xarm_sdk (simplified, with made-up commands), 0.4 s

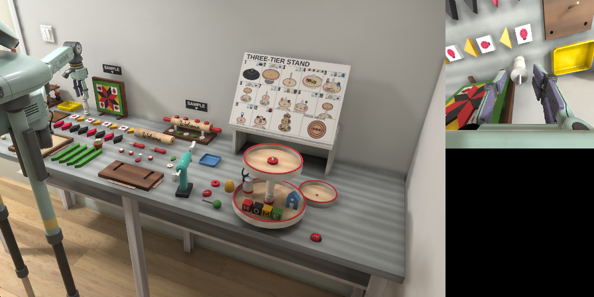R 822 370 123, 4 -1 -100, 22 98 0, 50. Base. Camera -504 -1063 816, 79 36 -49, 42 -91 1
arm.set_servo_cartesian([822.0, 370.3, 123.0, -179.7, 2.5, 167.5])
arm.set_gripper_position(355)
base.move(0.0, 0.0, 0.0)

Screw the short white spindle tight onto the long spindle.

arm.set_servo_cartesian([823.5, 369.5, 92.5, -180.3, 0.3, 168.1])
base.move(0.0, 0.1, 0.0)
